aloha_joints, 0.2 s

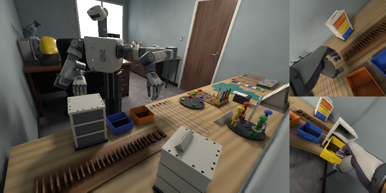R joints 33 12 -52 123 12 -82 30, 464 72 908, 23 16 -96, 78 56 28, 16, tips 15 30 125, 22 60 125, 5 60 125, -12 70 122, -28 72 109. L joints 59 99 -60 125 55 -74 76, 434 502 981, 4 2 -100, -73 -68 -4, 30, tips 15 -24 124, 23 -69 125, 6 -69 125, -10 -40 66, -21 -39 60. Torso joints 660. Base. Camera 1115 583 1314, -88 -16 -44, -22 97 8
[1.038, 1.727, -1.052, 2.174, 0.967, -1.297, 1.334, 0.32, 0.015, -0.024, 0.124, 0.023, -0.069, 0.125, 0.006, -0.069, 0.125, -0.010, -0.040, 0.066, -0.021, -0.039, 0.060, 0.568, 0.208, -0.915, 2.146, 0.208, -1.430, 0.515, 0.16, 0.015, 0.030, 0.125, 0.022, 0.060, 0.125, 0.005, 0.060, 0.125, -0.012, 0.070, 0.122, -0.028, 0.072, 0.109, 0.660, 0.000, 0.000, 0.000]

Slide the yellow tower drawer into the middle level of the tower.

[1.038, 1.727, -1.052, 2.174, 0.967, -1.296, 1.334, 0.32, 0.015, -0.024, 0.124, 0.024, -0.070, 0.125, 0.006, -0.069, 0.125, -0.010, -0.040, 0.066, -0.021, -0.039, 0.059, 0.565, 0.206, -0.914, 2.145, 0.204, -1.427, 0.519, 0.01, 0.016, 0.042, 0.121, 0.021, 0.053, 0.124, 0.005, 0.054, 0.122, -0.012, 0.070, 0.122, -0.028, 0.072, 0.109, 0.660, 0.000, 0.000, 0.000]
